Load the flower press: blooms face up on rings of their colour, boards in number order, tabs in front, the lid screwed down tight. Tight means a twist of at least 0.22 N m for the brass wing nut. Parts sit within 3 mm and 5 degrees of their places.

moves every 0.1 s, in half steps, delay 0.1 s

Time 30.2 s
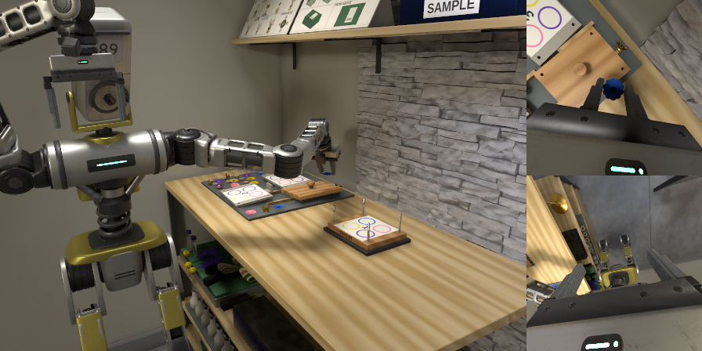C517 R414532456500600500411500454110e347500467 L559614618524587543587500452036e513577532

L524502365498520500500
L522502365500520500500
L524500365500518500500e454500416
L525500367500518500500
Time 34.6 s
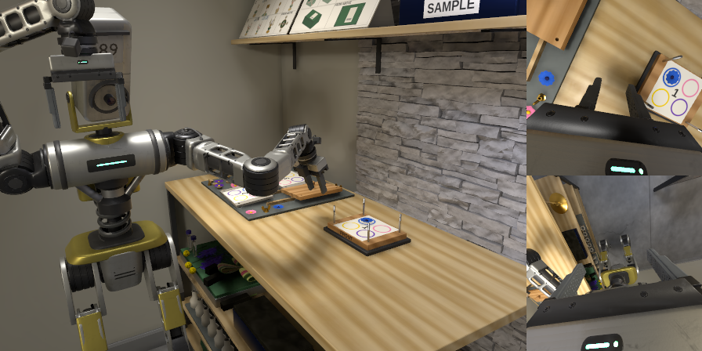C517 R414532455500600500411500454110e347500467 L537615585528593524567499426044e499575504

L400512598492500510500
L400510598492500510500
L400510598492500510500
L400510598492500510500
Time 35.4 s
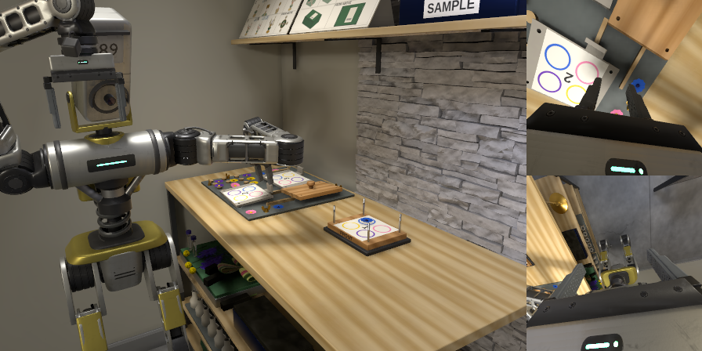C517 R414532455500600500411500454110e347500467 L494619626515598512567499426044e516570554

L398510598492500510500
L400508598494498510500
L400510596494498508500
L400510596492500508500
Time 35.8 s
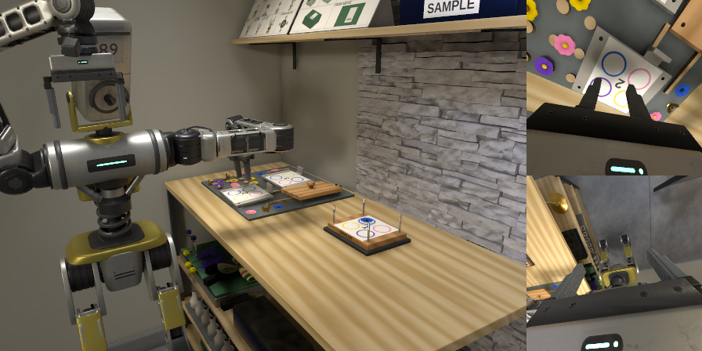C517 R414532455500600500411500454110e347500467 L472622647508599506567499426044e509567584

L400512596492500510500
L406522590494498510500
L417534579496498508500
L448542550498500504500
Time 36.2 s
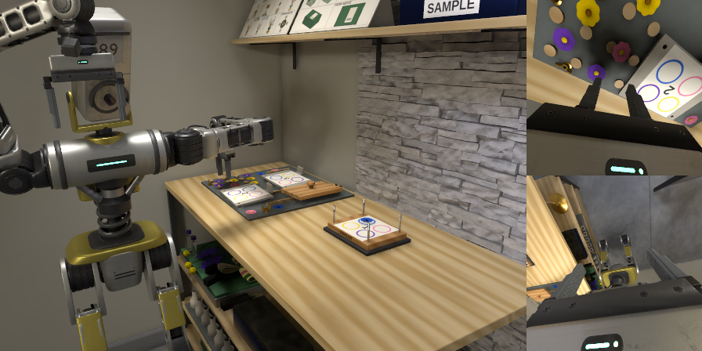C517 R414532456500600500411500454110e347500467 L452626666501600500567499426044e492566606

L479540523500500502500
L496524506
L502508500
hold
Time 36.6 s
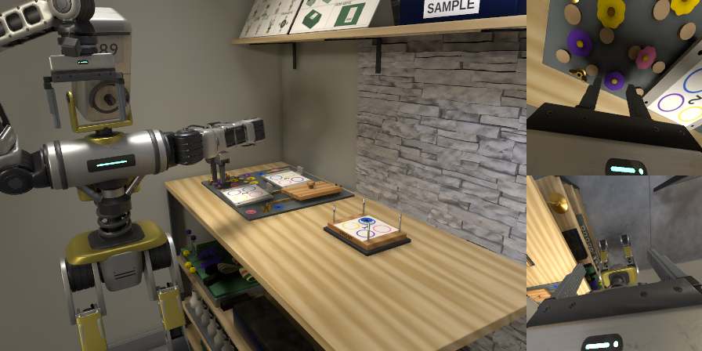C517 R414532455500600500411500454110e347500467 L449632669501600500567500426044e489567609

hold
L500516500
L500532500
L502528500
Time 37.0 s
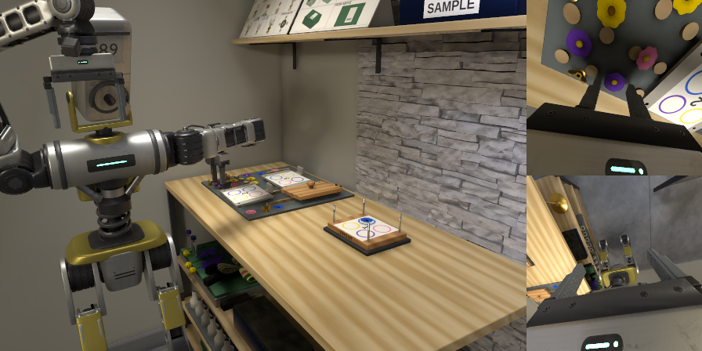C517 R414532455500600500411500454110e347500467 L449635669501600500567500426044e488568609

L500512500
L500504500
hold
L500500500
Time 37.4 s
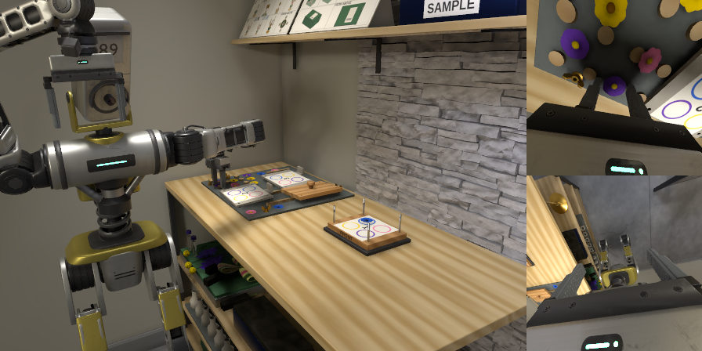C517 R414532456500600500411500454110e347500467 L449637669501600500567500426044e488569609

L500500500500500500497
hold
hold
L500500500500500500497
hold
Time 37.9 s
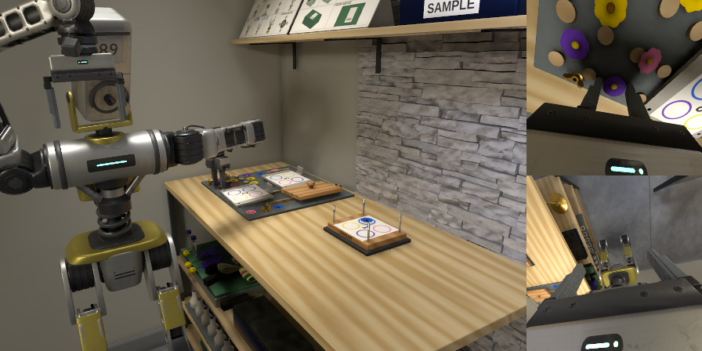C517 R414532456500600500411500454110e347500467 L449637669501600500567500426038e488569609

L500500500500500500497
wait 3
L500500500500500500497
hold
hold
L504464494
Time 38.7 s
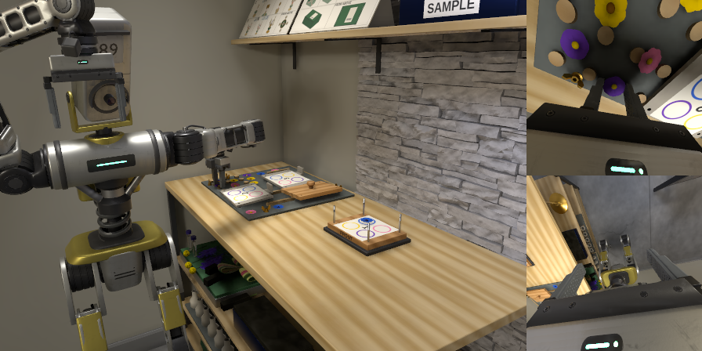C517 R414532456500600500411500454110e347500467 L449637669501600500567500426036e488569609

L515432483
L546432450
L577454417
L594472400
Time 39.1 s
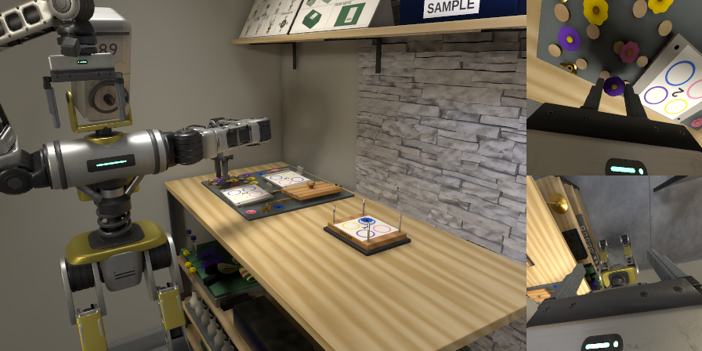C517 R414532456500600499411500454110e347500467 L458625659501600501567500426036e499566599

L596482396
L596486394498500500500
L596484392e551518370
L596484392e537524370
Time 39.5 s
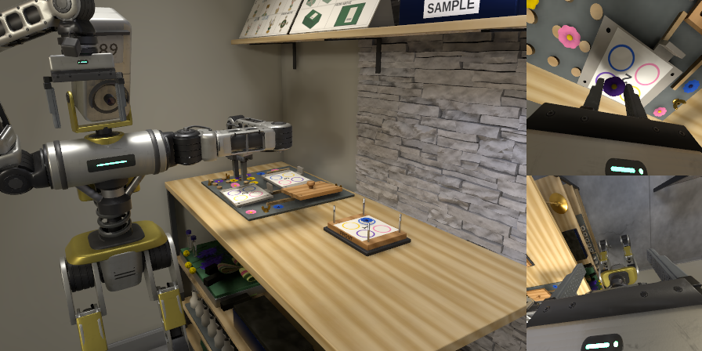C517 R414532456500600499411500454110e347500467 L479621637500600501567500426036e513568573

L596486394
L598486394
L598486394
L596486394498500500500
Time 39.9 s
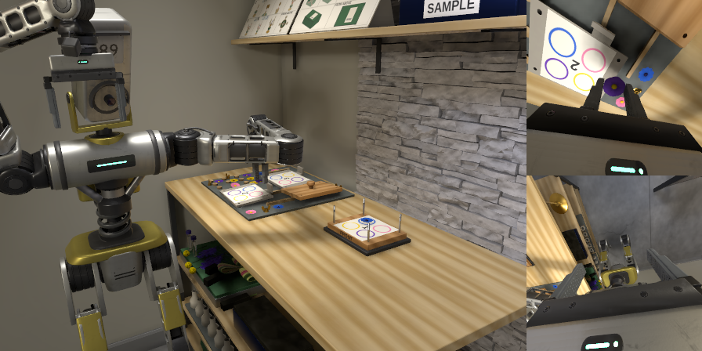C517 R414532455500600500411500454110e347500467 L499617614500600501567500426036e516572544

L596486394e477484381
Re500498500 L598488394e469478391
L598492394
L596496396
